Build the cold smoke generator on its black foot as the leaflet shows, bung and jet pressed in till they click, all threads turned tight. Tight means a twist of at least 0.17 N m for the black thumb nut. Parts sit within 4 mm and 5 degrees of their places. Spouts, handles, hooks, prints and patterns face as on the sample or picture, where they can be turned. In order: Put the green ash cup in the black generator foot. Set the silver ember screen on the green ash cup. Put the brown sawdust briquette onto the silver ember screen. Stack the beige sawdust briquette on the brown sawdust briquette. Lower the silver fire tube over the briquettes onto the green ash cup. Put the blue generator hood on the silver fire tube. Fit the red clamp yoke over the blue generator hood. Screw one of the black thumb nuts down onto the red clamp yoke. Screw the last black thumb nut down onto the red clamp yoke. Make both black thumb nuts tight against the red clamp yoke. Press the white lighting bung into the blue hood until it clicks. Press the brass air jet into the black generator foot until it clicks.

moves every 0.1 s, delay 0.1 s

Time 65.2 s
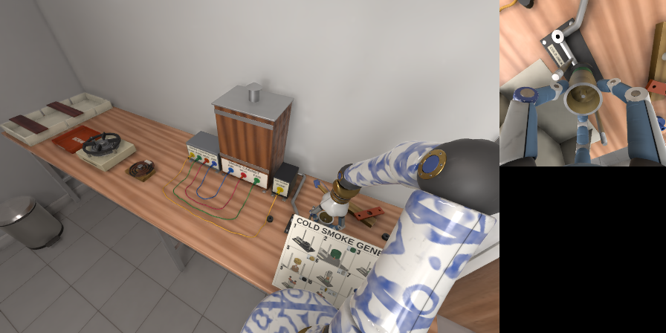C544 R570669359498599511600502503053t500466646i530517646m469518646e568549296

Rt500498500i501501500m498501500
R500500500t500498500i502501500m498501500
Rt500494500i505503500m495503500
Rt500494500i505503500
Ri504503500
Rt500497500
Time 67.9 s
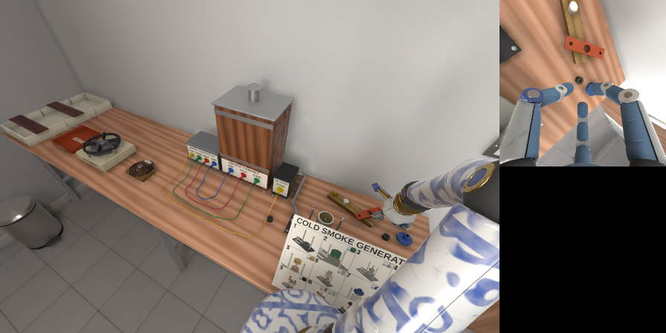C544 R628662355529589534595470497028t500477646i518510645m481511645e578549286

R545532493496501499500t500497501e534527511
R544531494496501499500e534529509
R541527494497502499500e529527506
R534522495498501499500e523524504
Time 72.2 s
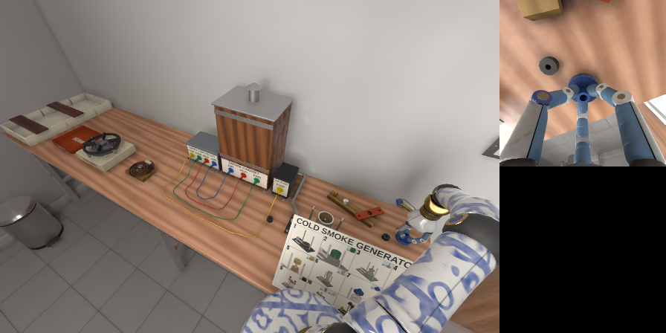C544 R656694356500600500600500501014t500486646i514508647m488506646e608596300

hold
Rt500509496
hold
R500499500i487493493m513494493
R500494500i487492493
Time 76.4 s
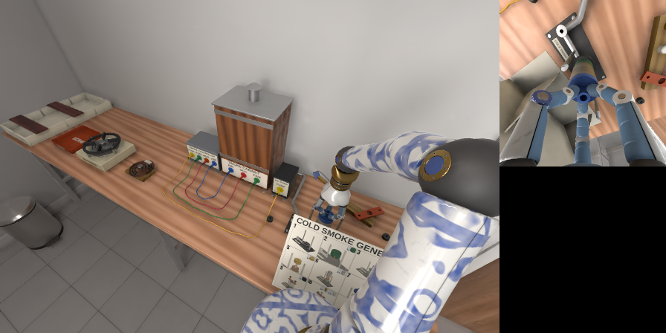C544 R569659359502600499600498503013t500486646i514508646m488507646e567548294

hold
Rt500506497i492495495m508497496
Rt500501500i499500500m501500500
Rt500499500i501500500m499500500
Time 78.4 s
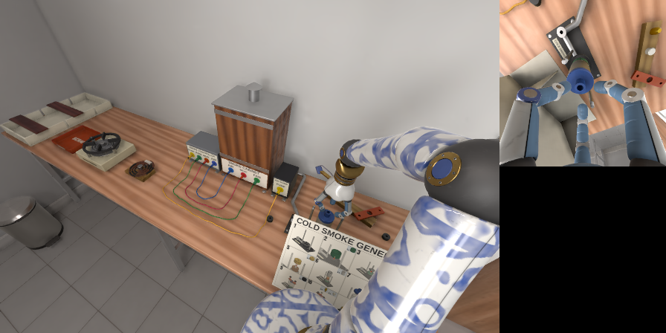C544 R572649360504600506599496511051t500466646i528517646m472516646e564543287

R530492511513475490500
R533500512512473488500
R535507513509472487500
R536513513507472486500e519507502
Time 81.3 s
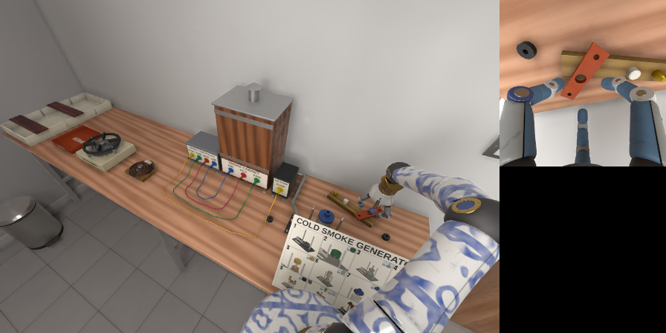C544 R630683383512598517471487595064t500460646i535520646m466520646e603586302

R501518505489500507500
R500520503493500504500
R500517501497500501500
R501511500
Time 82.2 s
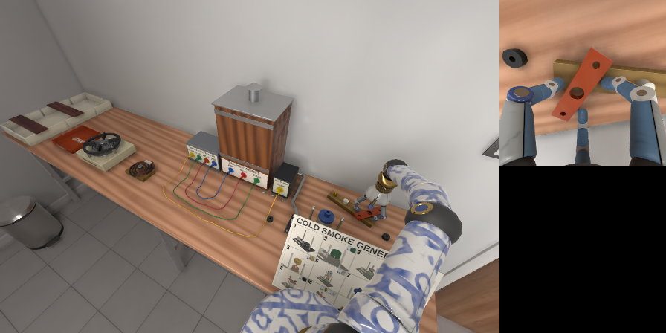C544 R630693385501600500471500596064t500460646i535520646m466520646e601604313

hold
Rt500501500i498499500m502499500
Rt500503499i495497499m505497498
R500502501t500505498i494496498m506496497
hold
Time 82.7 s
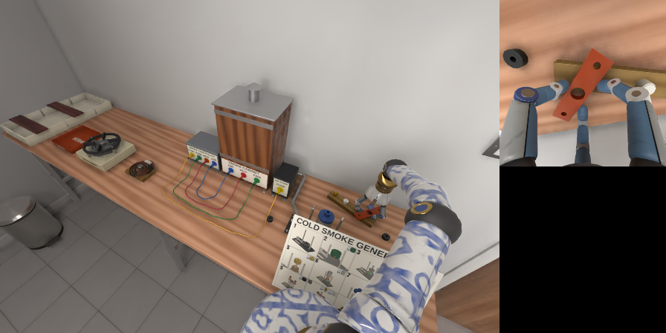C544 R630693385501600500471500596049t500468646i529516646m473516646e601604313

Rt500507499i495497499m505497499
Rm503497500
Ri498497500
Rt500507498i498496499m502495499
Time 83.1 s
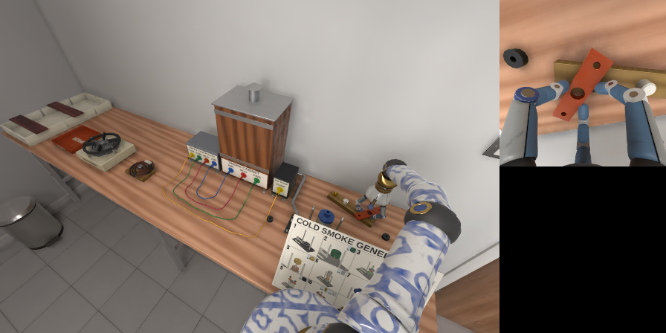C544 R630693385502600500471501596042t500469646i524515645m477515645e600605314

R500498501t500508498m503495499
R500493501
R498482499501501500500e503487492
R494470496502503499500i499495499m502494499e504473486
R487461493505506497500e504457479
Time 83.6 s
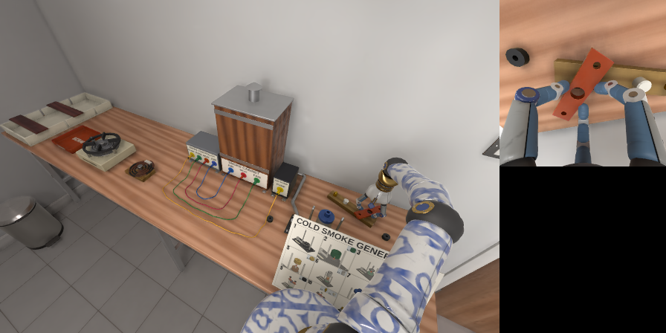C544 R629690385501600501472500596041t500469646i524515645m478514645e601602312

R477457490508509496500e499443472
R470458486510512496500
R467460484510514497500
R465462484510516498500
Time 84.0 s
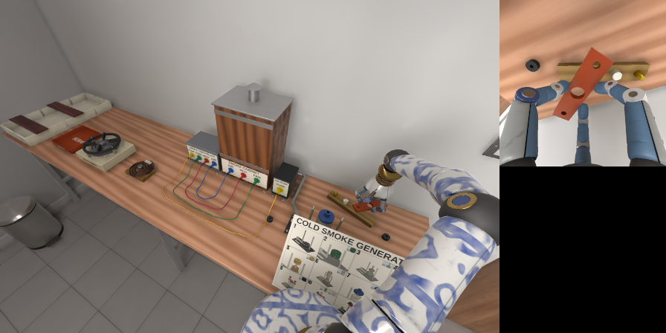C544 R619671381509599513486488598041t500469646i524514645m478514646e598573298

R463462484510517500500
R462463484508517502500
R460466484504517504500i500495500m501494499
R458470484500517506500e472473484
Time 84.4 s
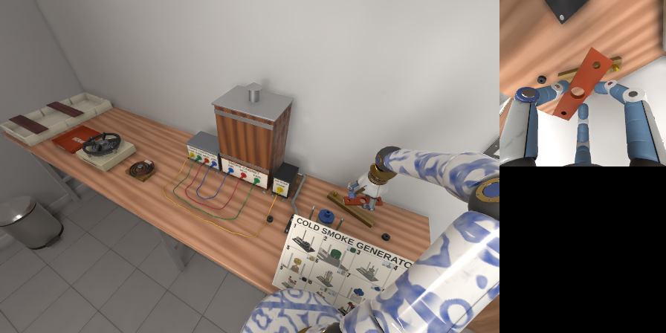C544 R605657375514596523507476597041t500469646i524514645m478514646e588557290

R456475483496517507500e476480489
R455482483493516508500e480487496
R454490484489514509500
R459499486488511509500
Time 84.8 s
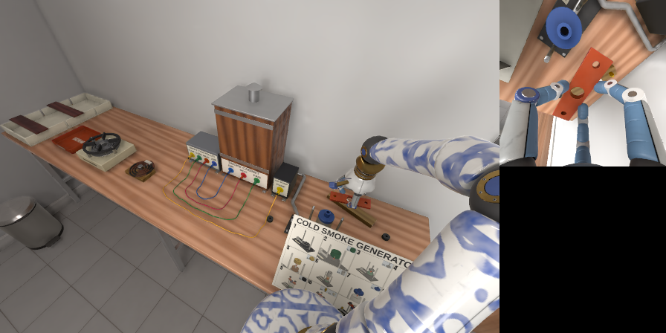C544 R584646366509598515536483592041t500468647i524514646m478514646e575547285

R467509489489509507500
R477515492491506505500
R488515497495503503500
R496511499
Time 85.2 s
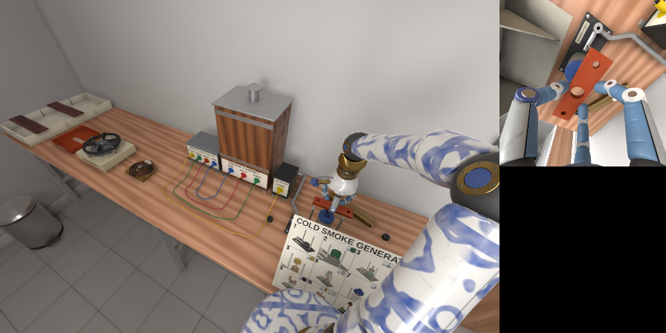C544 R571650361502600500547499588041t500468647i524514646m478514646e574549290

hold
hold
hold
R500501501
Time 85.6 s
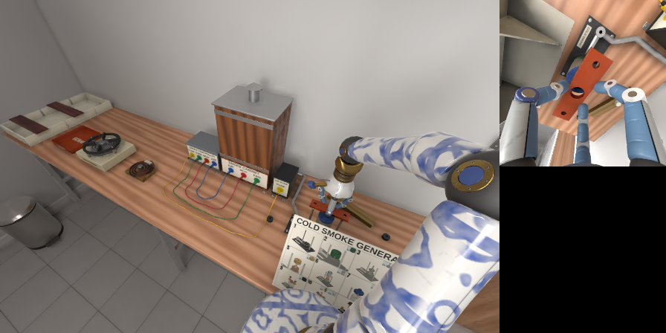C544 R571652361501600500547500588041t500468647i524514646m478514646e575549291

R501504502
R501507501
R500509500
R499512500
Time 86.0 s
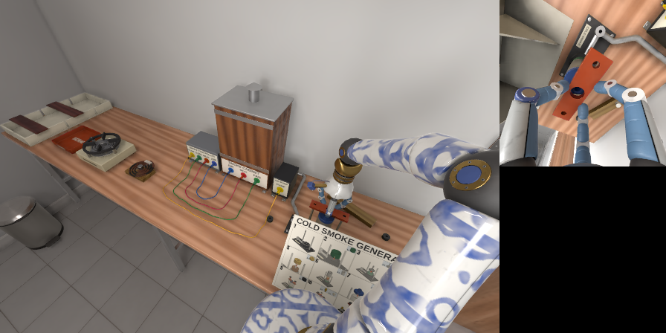C544 R571655361501600500547500588041t500468647i524514646m478514646e575550292

R500513500
R500510500
R500506499
hold
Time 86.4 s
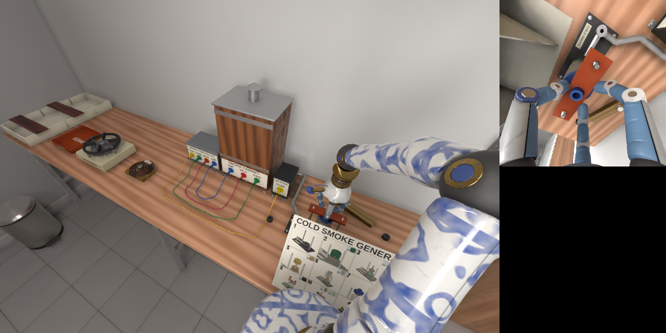C544 R571660362501600500547500588041t500468647i524514646m478514646e576552294

hold
hold
R500500500t500504499i500498500m500497500
Rt500499500i499500500m501500500
Ri501500500m499500500
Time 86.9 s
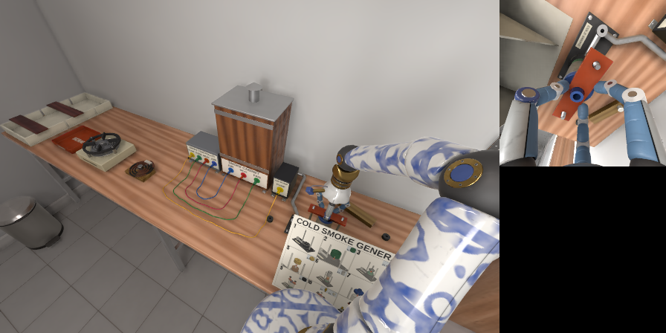C544 R571660362501600500547500588042t500468647i524514646m478514646e576552294

Rt500499500i502501500m498501500
Rt500498500i503501500m497501500
Rt500497500i504501500m497501500
Rt500494499i507504500m491504500
Rt500496500
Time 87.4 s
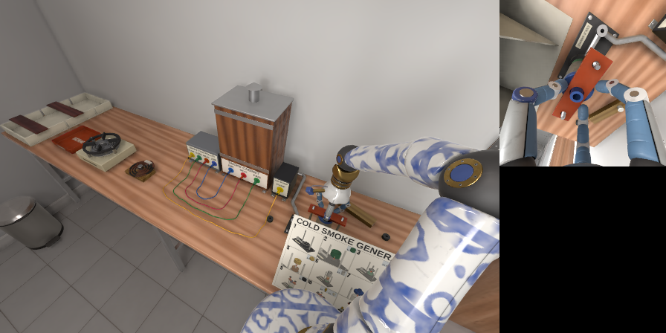C544 R571660362501600500547500588049t500464647i527515646m475515646e576552294

Rt500498500i505503501m493504501
hold
hold
hold
R500494500
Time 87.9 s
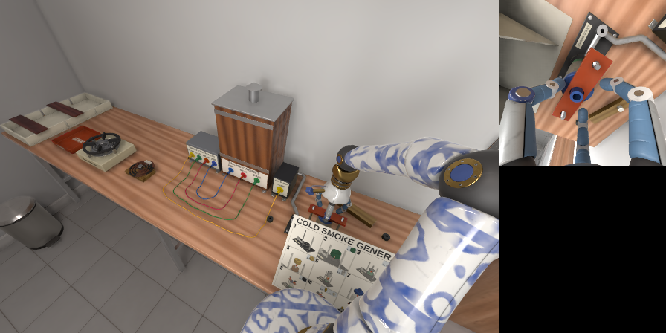C544 R571660362501600500547500588061t500461647i533519647m467519647e576552294

R501487500t500503500i497498500m503498500
R506477498502498498500t500505500i495497500m505497500e497491486
R514472497505497496500t500505500
R526475495509496494500t500505500i495497500m505497500
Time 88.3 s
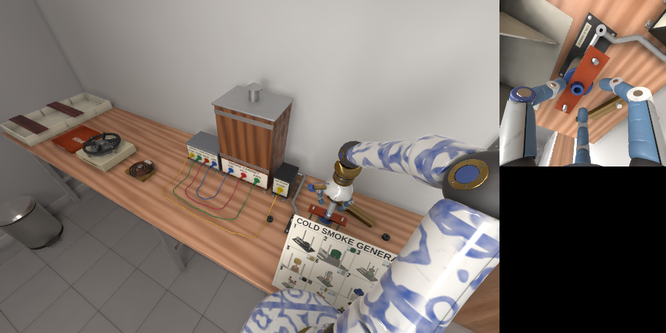C544 R572655361502600501546498589056t500464647i531518647m469518647e575550291

R536483493512493492500t500501500i498499500m502499500
R543493493513492490500t500505499i494496498m506496498
R546502493512492490500t500502500i499499500m501499500
R547512494509491490500t500503499i496498499m503498499
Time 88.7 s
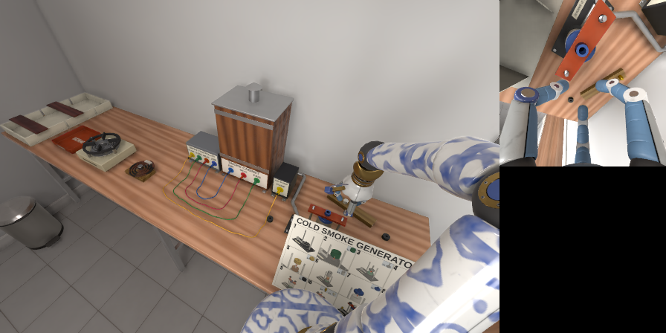C544 R587647359512598518537479591047t500468647i527515647m474516647e571543279

R548520495507490490500t500505499i493496498m506496498
R546528496504490491500t500500501i501501500m499500500e523513504
R544532498501491492500t500499501m498501501
R542536499499491493500
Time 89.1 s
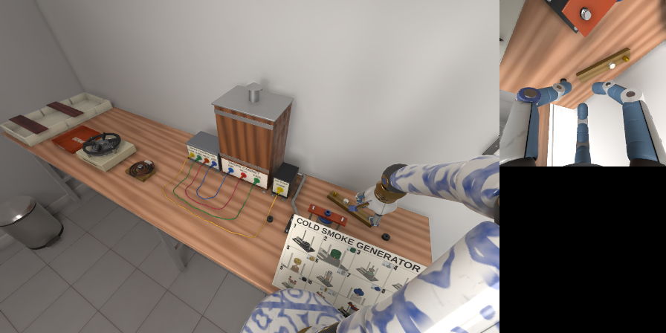C544 R607655358522593530520466592036t500473646i521512645m478512645e578546277

R540539500497491494500
R539541500496491495500
R538541500495490495500
R533537500494489496500
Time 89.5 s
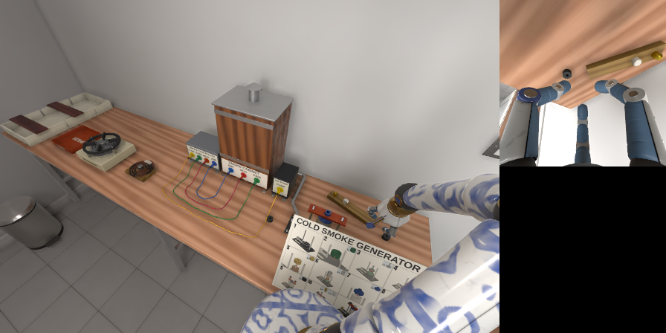C544 R627673357525592529502469595044t500470647i526515646m475514647e593560285

R527532500494490497500
R520522500495493498500e520524502
R512513500497495499500
R505506500
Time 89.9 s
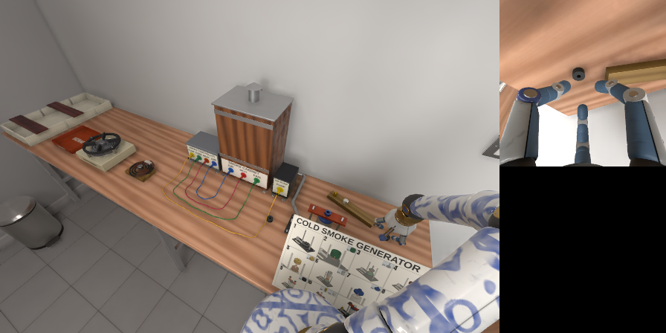C544 R638685357525593525489477597044t500470647i526515646m475514647e602570286

R501502500
hold
hold
R500500500499500501500
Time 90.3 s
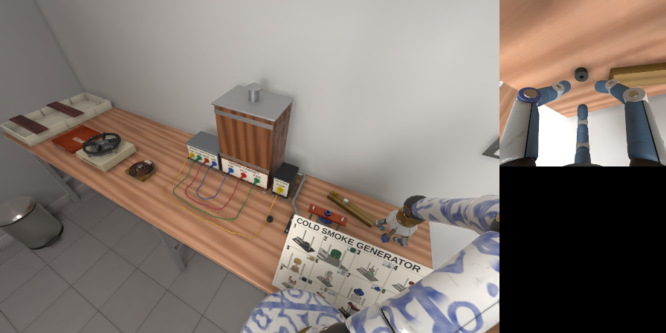C544 R639686357525593525487477597044t500470647i526515646m475514647e603571286

R501501501498500502500
R502502502496500503500
R502503502494500505500
R501505502492500508500
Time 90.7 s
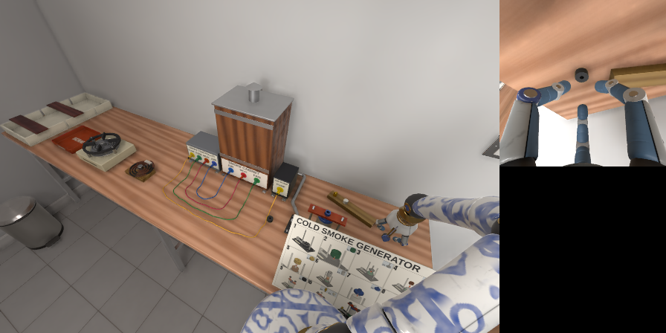C544 R639687357523595522488480597044t500470647i526515646m475514647e604573286

R502508503490500510500
R502511503490500510500
R502513503490500510500
R501516502492500508500
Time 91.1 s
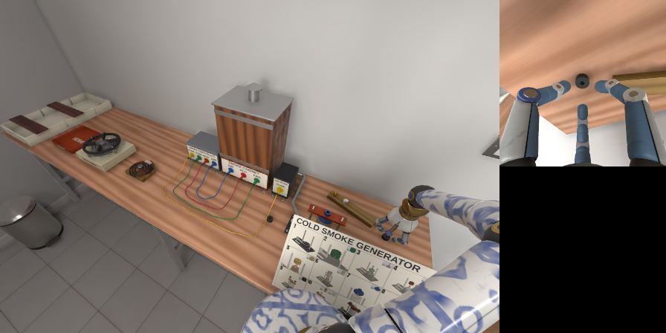C544 R639690358509599509490492599044t500470647i526515646m475514647e610584288

R501519501495500505500
R500516501
R500510500499500500500
R500504500
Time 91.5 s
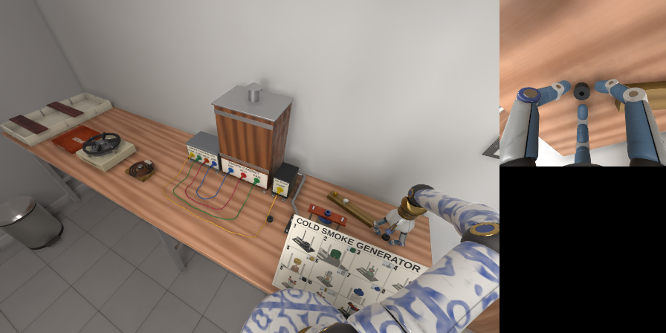C544 R639697358501600500490500600044t500470647i526515646m475514647e611594293

hold
R500500500
R500500500
Rt500503500i498499501m502499500
Rt500505500i497498501m504498500
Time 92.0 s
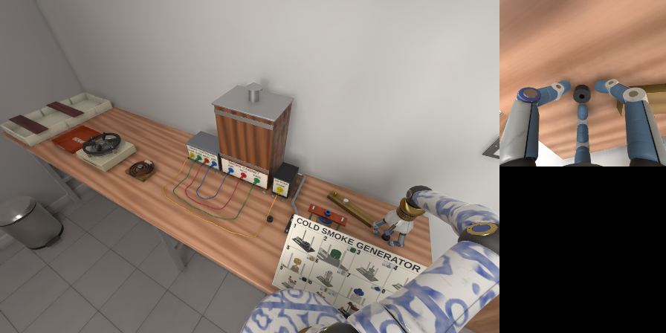C544 R639699358501600500490500600044t500470647i526515646m475514647e611595294

Rt500505500i496498500
Rt500505500i495497500m504498500
Rt500505500i495497500m504498500
Rt500505500i495497500m504498500
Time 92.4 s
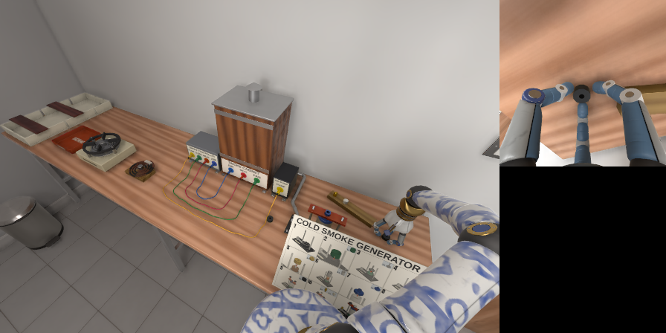C544 R639699358501600500490500600033t500476647i522513647m479512647e611595294

Rt500505500i495497500m504497500
Rt500505500i495497500m504497500
Rt500505500i495497500m505497500
Rt500506497i492495496m508496496
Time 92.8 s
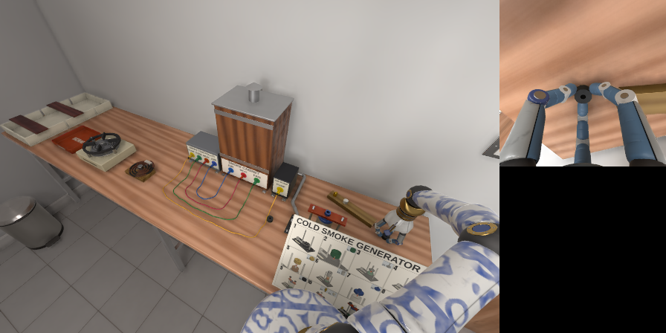C544 R639698358501600500490500600024t500481647i518510647m482510647e611594294

Rt500518490i477487485m523487486
Rt500528482i466480472m534480473
Rt500530480i464479469m536479470
Rt500529481i465480470
hold
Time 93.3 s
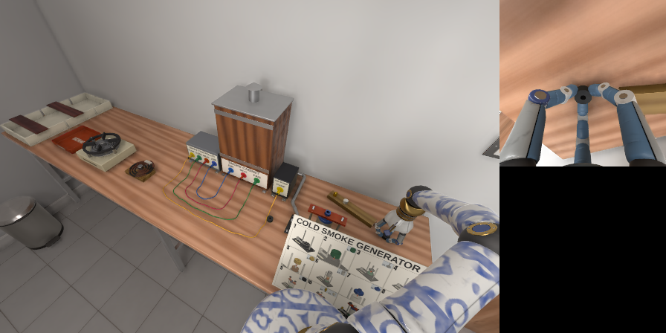C544 R639699358501600500490500600020t500483646i515509646m483510646e611594294

Rt500528482
hold
R500499500
R500494500
R499488500501499500500
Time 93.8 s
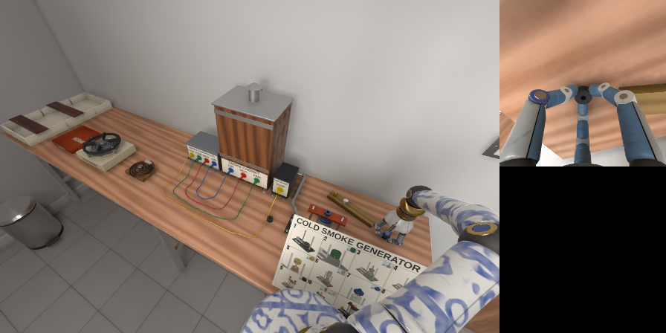C544 R639698358501600500490500600020t500484645i515510646m483510646e611594294

R497477499502495499500
R493468498503489497500
R487463498504481495500e494467480
R480462498505474493500e492465476
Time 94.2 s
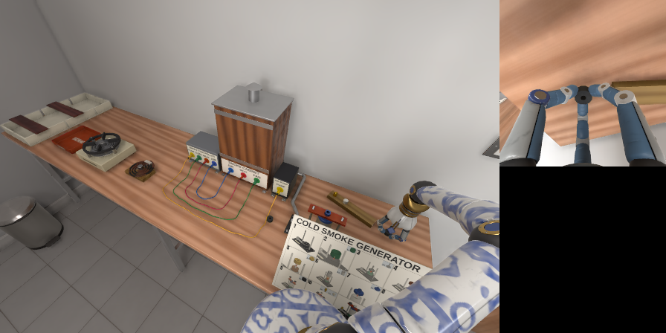C544 R637687358504600504478497598020t500484645i515510646m483510646e609583288

R476464497505470492500t500527483i466478471m536480470
R474466497504469492500
R472467497503470493500
R471467497502470494500
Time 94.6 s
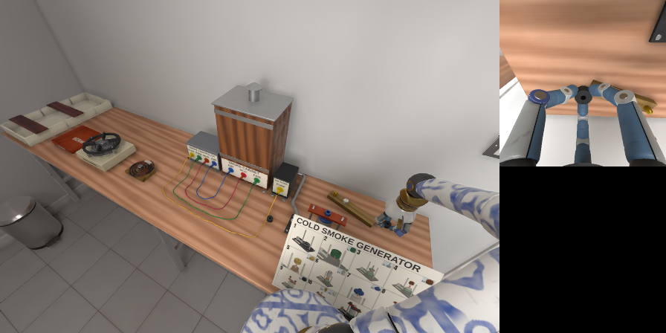C544 R629673357512598513443496582020t500484645i515509646m484510646e605571280

R470467497500470494500
R469468497499470494500
R468469497498470494500e488483483
R467471497497470495500
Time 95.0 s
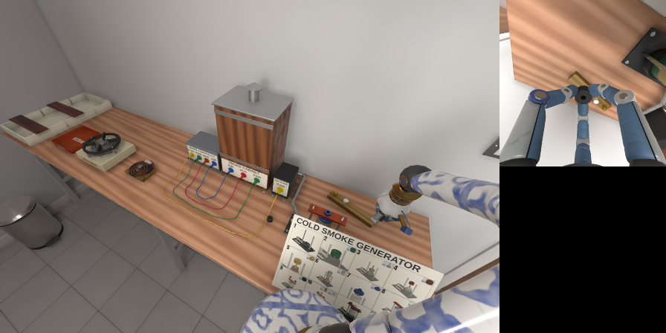C544 R616659356515597520413503548020t500484645i516509646m484510646e598559273

R466473497496470496500
R466475498494470497500
R466479498492469499500
R467485498491468500500
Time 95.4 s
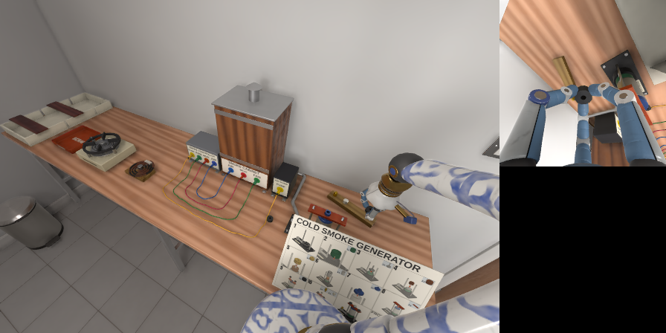C544 R599646355513597520401513499020t500484645i516509646m484510646e593554267

R468493498489467502500e512513510
R469501499488468504500e516518517
R475512500489474505500e515520521
R482520500492481504500e513519521
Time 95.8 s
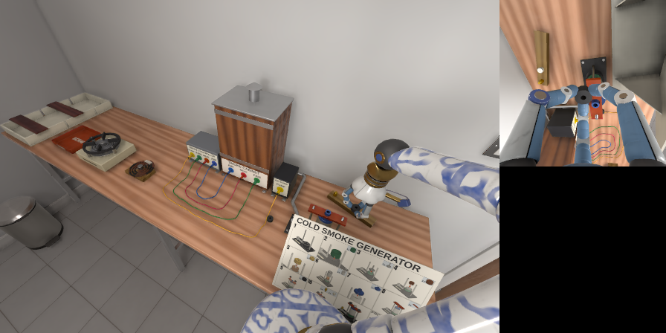C544 R587644354504599509410508457020t500484645i516509646m484510646e597558271

R490519499495489503500
R496514499
R499507500499499500500
hold
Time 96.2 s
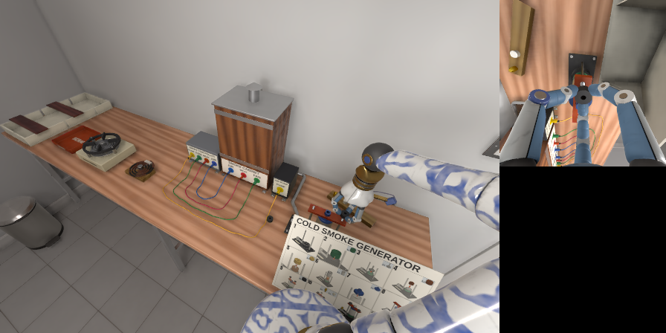C544 R581652353499600501420500440020t500484645i516509646m484510646e601564277

R500500500
Ri465480470m535479470
R500500500
R501501501
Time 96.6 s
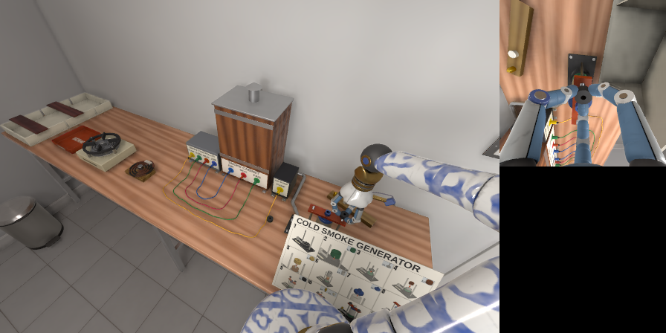C544 R581652353500600500420500440020t500484645i515509646m484510646e601564278

R502503501501500499500
R502506500
R501509499500500499500
R500509500
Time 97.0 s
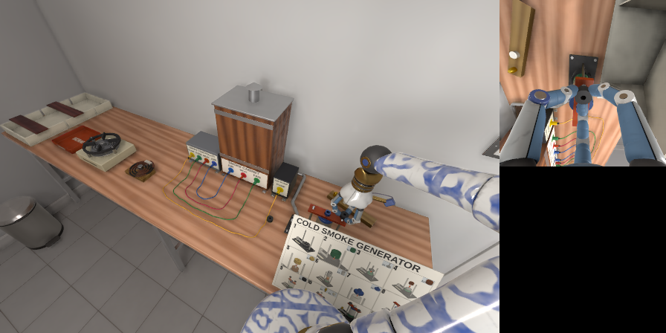C544 R582654353500600501420501440020t500484645i515510646m483510646e601565278

R500507500
hold
hold
hold
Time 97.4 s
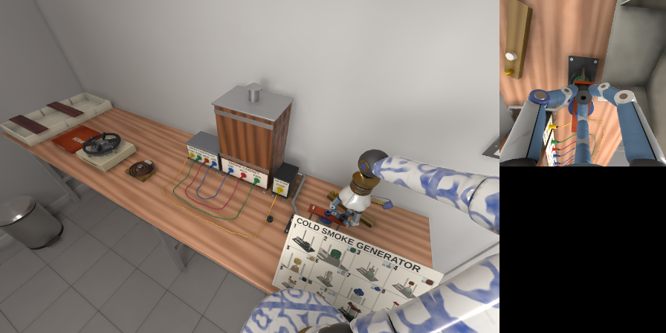C544 R582657353501600501420501440020t500483646i515510646m483510646e601565279

R500500500500523500500t500522488i471482478m531483477
R500500500500546499500t500517491i476485484m526486483e486486504
R500500500499554499500t500514493i480487487m522488486
R501500500499555500500t500512494i482489489m519489489
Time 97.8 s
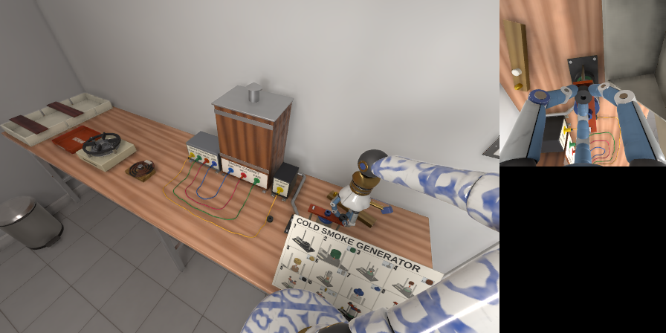C544 R582657353501600501405502469020t500483646i516509646m484510646e599562280

R501500500500555500500t500511496i484491491m517490491
R501500500500555499500t500509496i484492492m514491492e482487506
R501500500499555499500i485493492m513491492
R501501500499555500500t500508496i486494493m512491493
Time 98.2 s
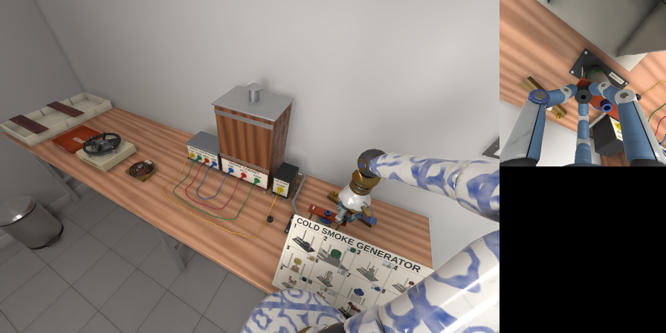C544 R582657353501600500412501548022t500482646i517509646m484510646e591556282

R501501501500556500500t500508497m511492494
R501500501499556500500t500508497i486494494e485493506
R501501501499555500500m510493495
R502501500499555499500i487495494
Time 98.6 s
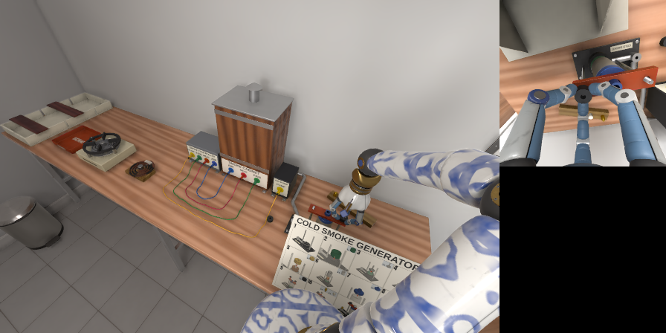C544 R582657353500600499477501597022t500481647i517509646m484510646e583551285

R502501500500555499500
R502501500500555499500m509493495e488495504
R502501500500555500500
R502501500499555500500
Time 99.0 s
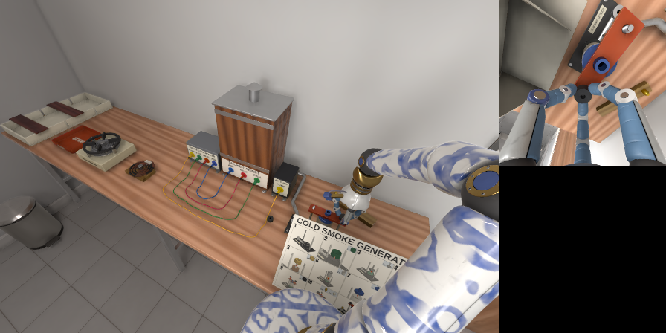C544 R582657353500600499555501583022t500481647i517508646m484509646e576548287

R502501500499555500500
R502501500499555499500
R502501500500555499500t500509496i488497495m510495495e489497503
R502501500500555499500
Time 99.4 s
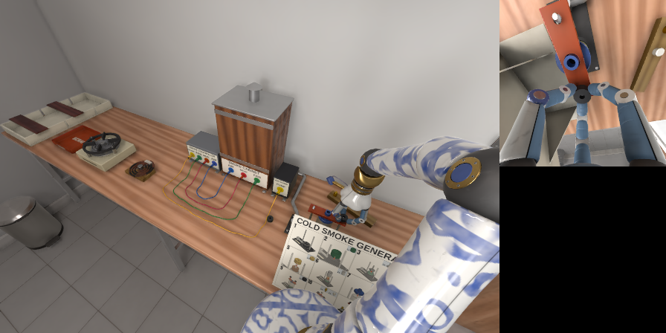C544 R582657353498600499599502516022t500480647i517508646m483508646e570546289

R502501500499555500500
R502501500499555500500
R502501500499555499500i491496496
R501501500499555499500e490498503
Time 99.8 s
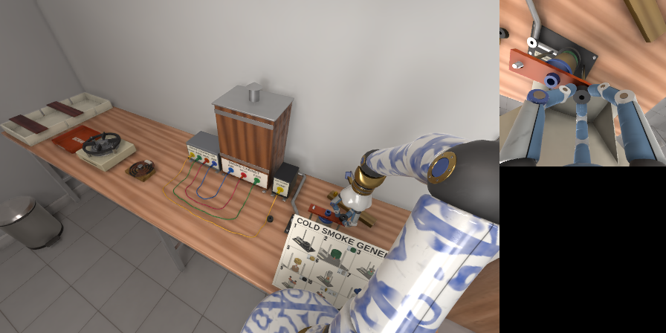C544 R582657353498600501579502439022t500480647i515509646m482508646e565545290

R501501500499555499500
R502501500500553499500
R501501500500544499500
R501501500499534500500i493494496m513495495
